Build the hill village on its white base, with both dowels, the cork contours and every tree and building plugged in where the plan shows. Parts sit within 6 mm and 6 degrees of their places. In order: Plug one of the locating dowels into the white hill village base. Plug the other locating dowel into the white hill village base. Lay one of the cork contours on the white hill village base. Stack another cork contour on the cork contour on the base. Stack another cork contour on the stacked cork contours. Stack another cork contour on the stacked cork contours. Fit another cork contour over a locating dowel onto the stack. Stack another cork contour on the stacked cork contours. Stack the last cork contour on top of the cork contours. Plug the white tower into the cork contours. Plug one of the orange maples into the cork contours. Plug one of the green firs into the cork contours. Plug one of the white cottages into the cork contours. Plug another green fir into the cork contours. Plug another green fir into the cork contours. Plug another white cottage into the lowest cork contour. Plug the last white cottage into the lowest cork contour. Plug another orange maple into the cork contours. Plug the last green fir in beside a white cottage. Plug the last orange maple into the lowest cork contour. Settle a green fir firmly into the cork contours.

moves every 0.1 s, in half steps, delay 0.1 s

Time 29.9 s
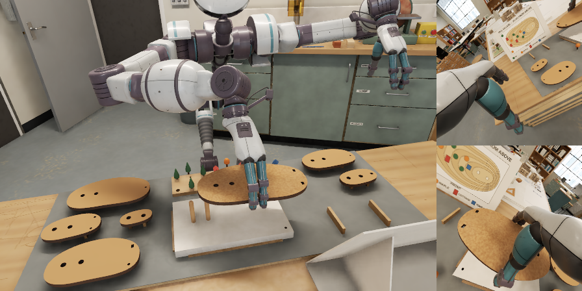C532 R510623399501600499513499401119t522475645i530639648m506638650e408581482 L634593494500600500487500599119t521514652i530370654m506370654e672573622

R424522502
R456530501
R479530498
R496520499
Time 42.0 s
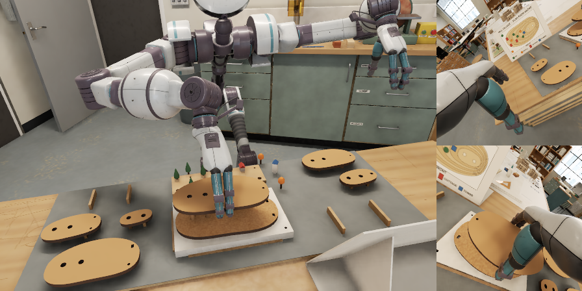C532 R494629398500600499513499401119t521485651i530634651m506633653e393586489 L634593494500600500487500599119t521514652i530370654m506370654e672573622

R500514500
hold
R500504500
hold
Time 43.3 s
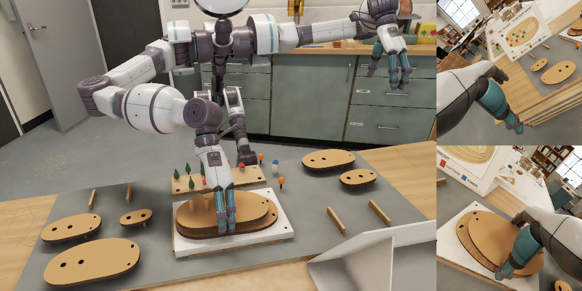C532 R494643399500600499516499401119t521485651i530634651m506633653e392593490 L634593494500600500487500599119t521514652i530370654m506370654e672573622

hold
hold
hold
Rt499507502i500492503m500494502
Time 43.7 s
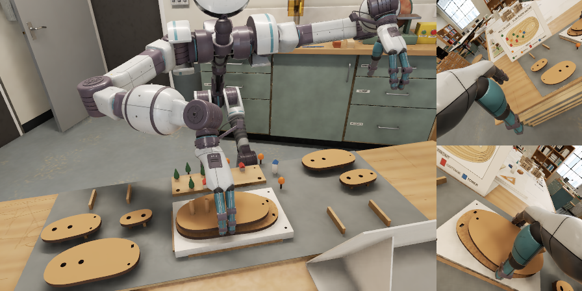C532 R494644399500600499516499401119t521486651i530635651m507634653e392593490 L634593494500600500487500599119t521514652i530370654m506370654e672573622

Rt500502500i500498501m500498500
Rt500499500i500500499m500500499
Ri500501499m500501499
Rt500500499m500501499
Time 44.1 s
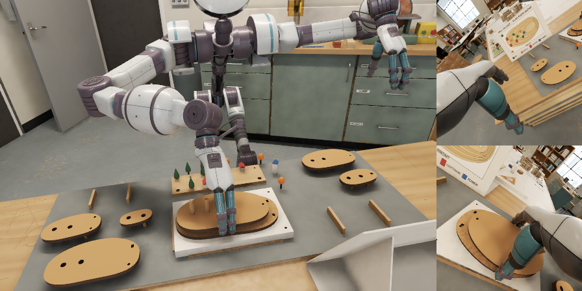C532 R494644399500600499516499401119t521484650i530636651m507634653e392593490 L634593494500600500487500599119t521514652i530370654m506370654e672573622

Rt500500499i500502499m500501499
Rt500497498i500503498m500503498
hold
Rt500497499i500501500
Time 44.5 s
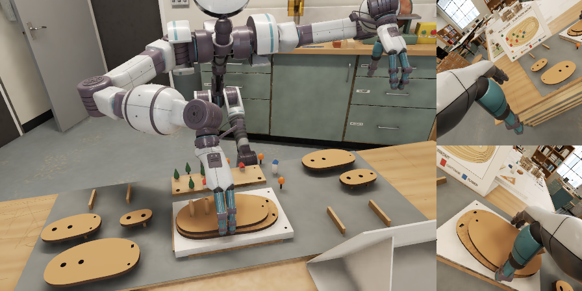C532 R494643399500600499516499401119t522483649i530637649m507636651e392593490 L634593494500600500487500599119t521514652i530370654m506370654e672573622

Rt500498499
Rt500498499i500499501m499500500
hold
Ri500499500
R500496500t500501501i500495502m500498501
R500478500t500504502i500494503m500495503
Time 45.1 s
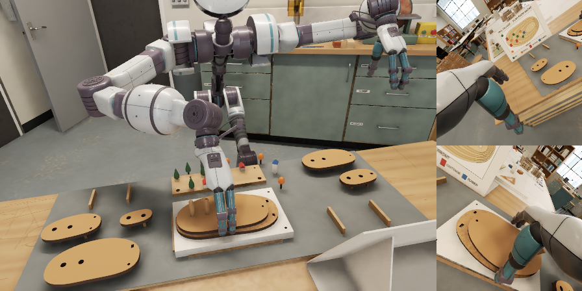C532 R494643399500600499516499401119t522479648i530638649m506638650e392593490 L634593494500600500487500599119t521514652i530370654m506370654e672573622

R493460495t500504503i500495503m500495503e496474499
R465452484t500504502
R433458471500498500500t500502500i500498500m500499500
R409474460t500507502i500495502m500497501
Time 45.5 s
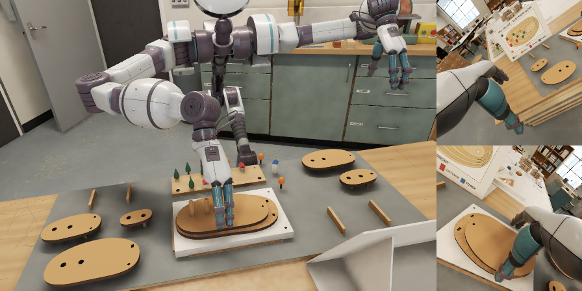C532 R492637398499600499516499401119t521483650i530632652m506633653e391589490 L635593494500600500487500599119t521514652i530370654m506370654e672574622

R398490455t500499499i500499500m500499500
R392502453500498500500t500503501i500497501m500498500
R394506452t500507502i500495502m500497501
R396510454500498500500t500511503i500493502m500496501
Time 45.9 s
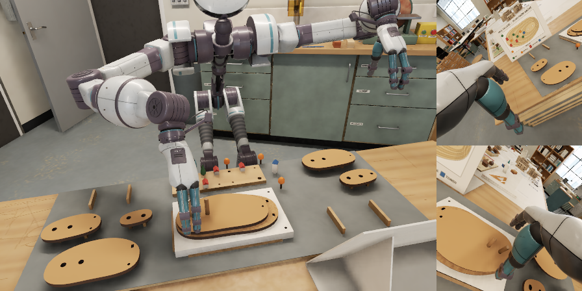C532 R471633389499600499517499402119t522486651i530629653m506631653e382588495 L634593494500600500487500599119t521514652i530370654m506370654e672574622

R396512454t500496500i500504499m500502500
R396514454500498500500
R393516454500498500500
R395516455500498500500e485502512
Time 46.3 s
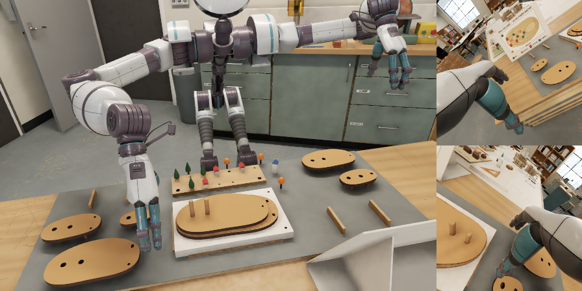C532 R449636380499600500519500402119t521487652i530630654m506631654e376589499 L634593494500600500487500599119t521514652i530370654m506370654e672574622

R398516455e490500508
R407516459
R420518465500498500500
R440512471
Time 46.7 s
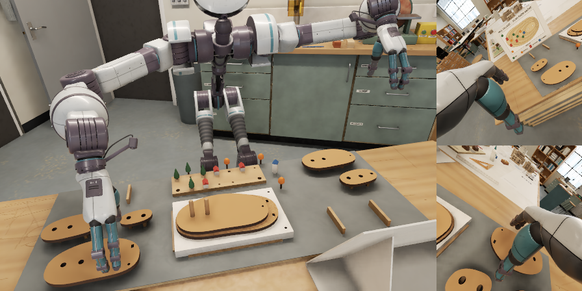C532 R428639371500600500520500402119t521484651i530631653m506632654e374590501 L634593494500600500487500599119t521514652i530370654m506370654e672573622

R457508481
R480504491
hold
hold
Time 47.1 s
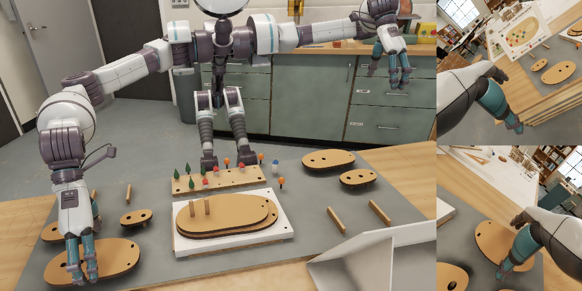C532 R418642367500600501521501402119t521484651i530631653m506632654e375591501 L634593494500600500487500599119t521514652i530370654m506370654e672574622

hold
R497514498499500502500
R494528498497500501500
R496534499
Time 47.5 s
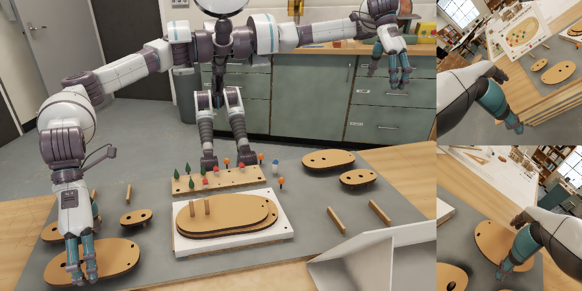C532 R418642367499600500521500402119t521484651i530631653m506632654e375591501 L634593494500600500487500599119t521514652i530370654m506370654e672574622

R498528499
hold
R502504501
hold
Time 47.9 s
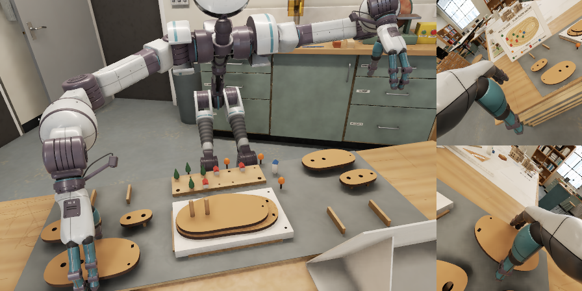C532 R417648367500600499521499402119t521484651i530631653m506632654e375594501 L634593494500600500487500599119t521514652i530370654m506370654e672574622

hold
Rt500504501i500497501m500498501
Rt500507502i500494502m500495501
Rt500508502
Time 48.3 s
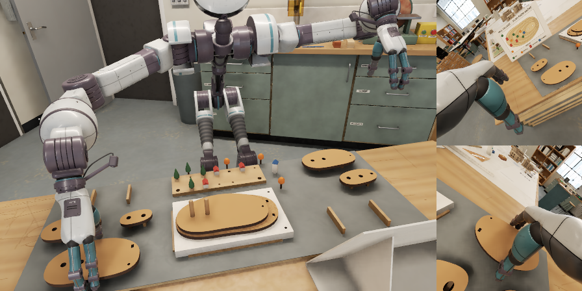C532 R417648367500600499521499402119t521485651i530631653m506632654e375594501 L634593494500600500487500599119t521514652i530370654m506370654e672574622

Rt500507501m500495500
Rt500501500i500499500m500495500
Rm500495500
Rt500502501m500499500
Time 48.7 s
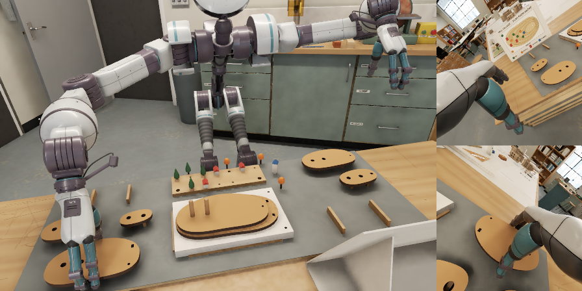C532 R417648367499600499521499402116t521490652i530627654m506626654e375594501 L634593494500600500487500599119t521514652i530370654m506370654e672574622

Rt500509503i500496501m500499500
Rt500515504i500492502m500497500
Rt500515504i500491503m500495501
Ri500490503m500494501
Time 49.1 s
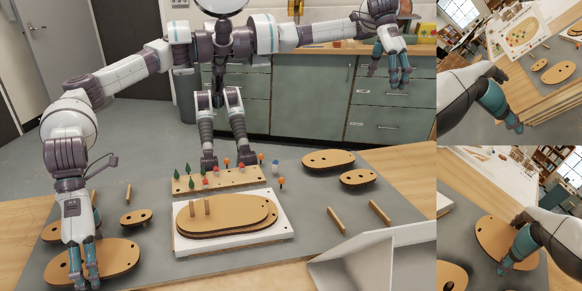C532 R417648367499600499521499402113t521492654i530626654m506625654e375594501 L634593494500600500487500599119t521514652i530370654m506370654e672574622

hold
hold
hold
R502484501
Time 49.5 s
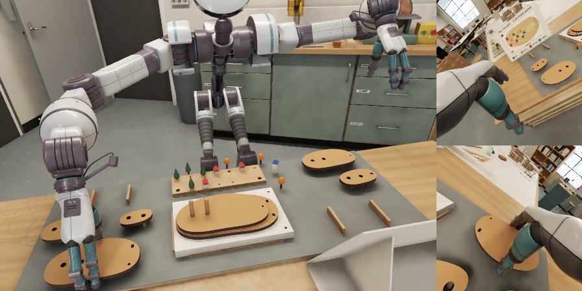C532 R417648367500600499521499402113t521492654i530626655m506624655e375594501 L634593494500600500487500599119t521514652i530370654m506370654e672574622

R508464503
R528446512
R550440522
R572442532
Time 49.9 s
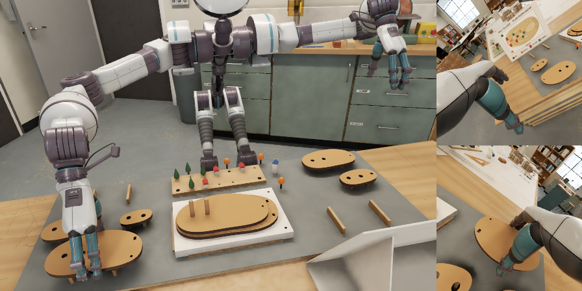C532 R421640368500600499521499402113t521492653i530625655m506624655e374591501 L634593494500600500487500599119t521514652i530370654m506370654e672574622

R585448539502502501500
R593458541e506476495
R596462541
R594466542
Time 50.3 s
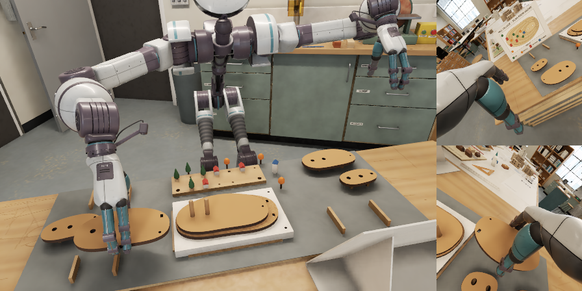C532 R439630376499600499520499402113t521492653i530625655m506624655e374587501 L634593494500600500487500599119t521514652i530370654m506370654e672574622

R594468542
R596474544
R599478543500502500500
R601482544
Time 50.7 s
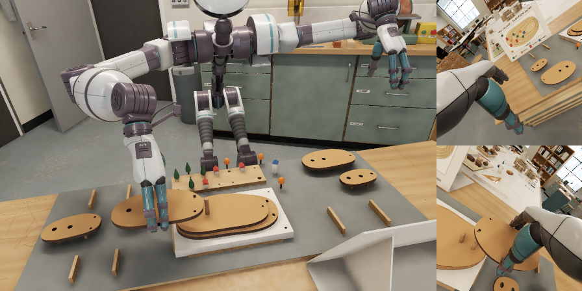C532 R459624385499600499520499402113t521492653i530625655m506624655e378584498 L634593494500600500487500599119t521514652i530370654m506370654e672574622

R601484544
R598492545e537490477
R592502543e536492479
R577514536
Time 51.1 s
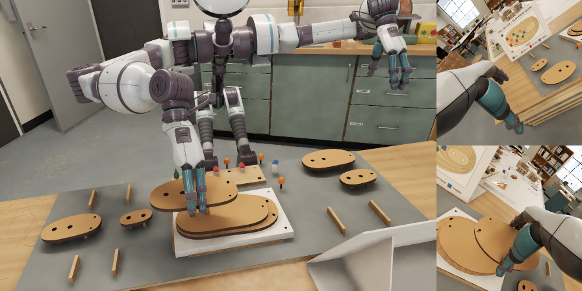C532 R480621393499600498519499402113t521492653i530625655m506624655e385582493 L634593494500600500487500599119t521514652i530370654m506370654e672574622

R561524527501500498500
R536532515
R515532506
R502518501
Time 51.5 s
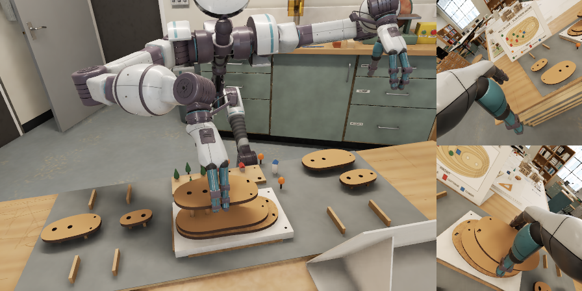C532 R491626398499600499519499402113t521492653i530625655m506624655e390584490 L635593494500600500487500599119t521514652i530370654m506370654e672574622

hold
hold
hold
R499506502498502496500
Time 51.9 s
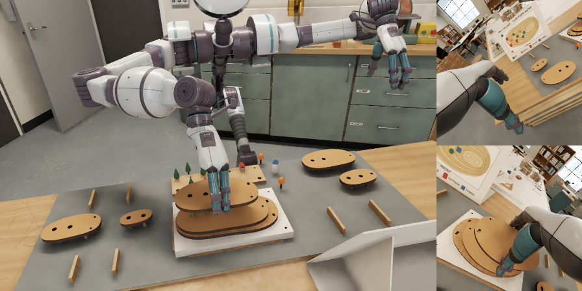C532 R491628398500600499519499402113t521492653i530625655m506624655e390585490 L634593494500600500487500599119t521514652i530370654m506370654e672574622

R498512503497502493500
R498516503
R500512500499500497500
R501508498
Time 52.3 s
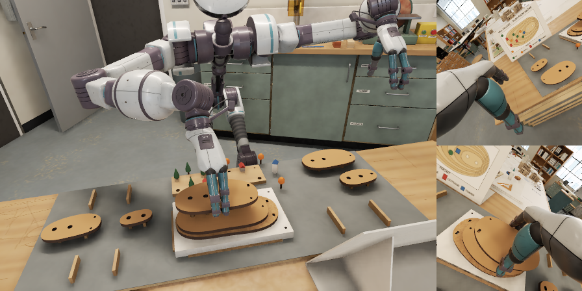C532 R491630399503600498518497402113t521492653i530625655m506624655e389586491 L634593494500600500487500599119t521514652i530370654m506370654e672574622

hold
hold
R499500502
R499502502
R500512500
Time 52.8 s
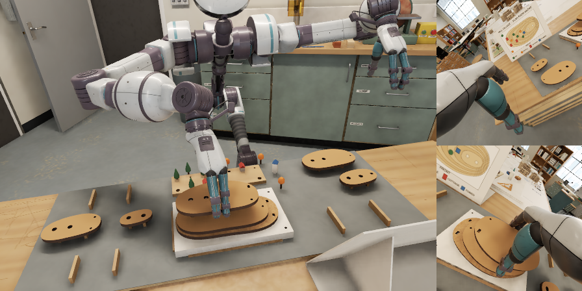C532 R491631398503600498518497402113t521492653i530625655m506624655e388587491 L634593494500600500487500599119t521514652i530370654m506370654e672574622

R500526500500498500500
R500536500500496500500
R500540500
R500534500500498500500
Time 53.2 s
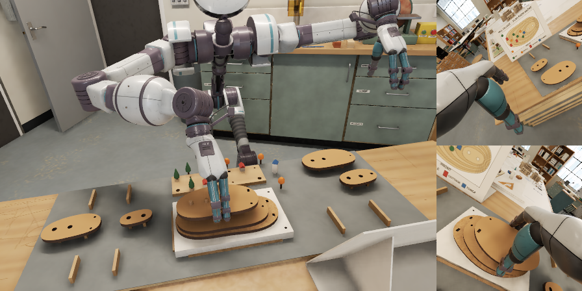C532 R491635399503600498519497402113t521492653i530625655m506624655e388589492 L634593494500600500487500599119t521514652i530370654m506370654e672574622

R500522500
R500510500
hold
hold
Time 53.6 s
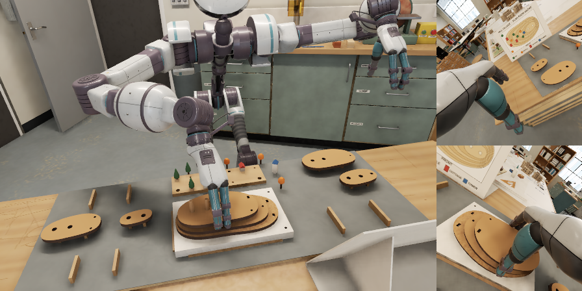C532 R491640398503600498520497402113t521492653i530625655m506624655e388592492 L634593494500600500487500599119t521514652i530370654m506370654e672574622

hold
Rt500510502i499493502m500496500
Rt500503501i500498501m500499500
Rt500499500i500501500m500501500
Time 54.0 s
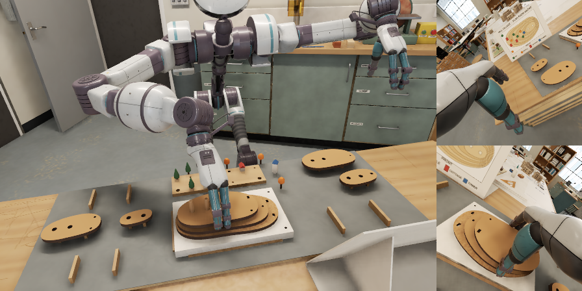C532 R491641399503600498520497402113t521491653i530625655m506624655e388592492 L634593494500600500487500599119t521514652i530370654m506370654e672574622

hold
Ri500501500m500501500
Rt500499500i500502499m500502500
hold
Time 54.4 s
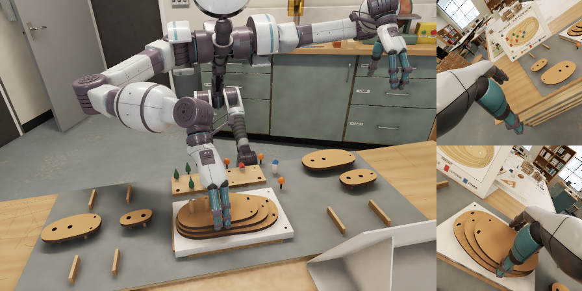C532 R491641399503600498520497402115t521490653i530626655m506625655e388592492 L634593494500600500487500599119t521514652i530370654m506370654e672574622

Ri500501500
Rt500499500m500502500
Ri500501500m500502500
Rt500498500
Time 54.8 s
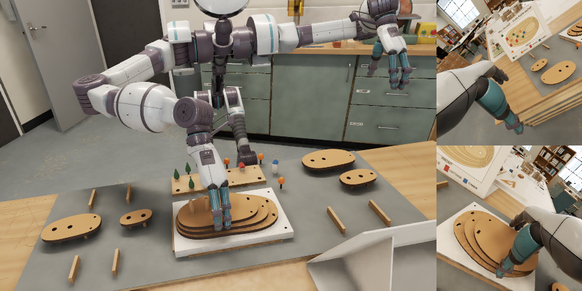C532 R491641399503600498520497402119t521489653i530627654m506628655e388592492 L634593494500600500487500599119t521514652i530370654m506370654e672574622

hold
Rm500501500
hold
hold
R500482500t500505502i500497501m500497500
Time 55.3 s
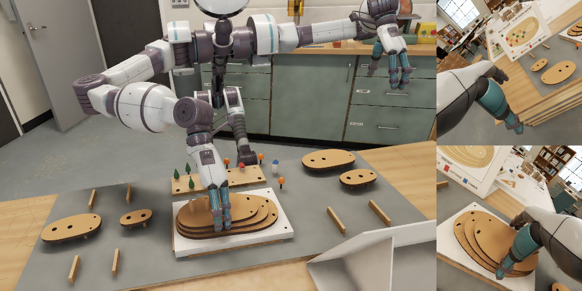C532 R491641399503600498520497402119t521487652i530628654m506629655e388592492 L634593494500600500487500599119t521514652i530370654m506370654e672574622

R503462502i500496501m500496500
R525452517
R550458537t500502501i499500500m500501500
R574472551501498503500t500506501i500498501m500499500
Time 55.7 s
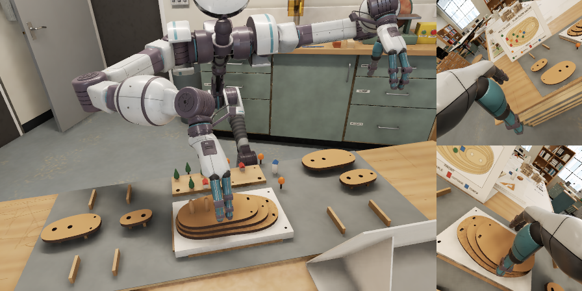C532 R494633401504600497520497402112t521492654i530624655m506625655e389589491 L634593494500600500487500599119t521514652i530370654m506370654e672574622

R585488556t500499500i500500499m500501500e543488479
R592498560502498501500t500502501i500497501m500498500e549492478
R591502562t500506502i500496501m500497500e555494477
R591506562502498501500t500512502i500492502m500495500
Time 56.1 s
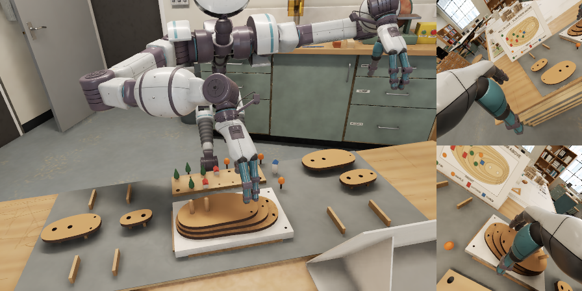C532 R513631412503600498521497402109t521495654i530623655m506625655e397587487 L634593494500600500487500599119t521514652i530370654m506370654e672574622

R591506562
R591510562
R591512562t500487498i500509498m500502500
R589514561502498501500t500488497i500508497m500503499
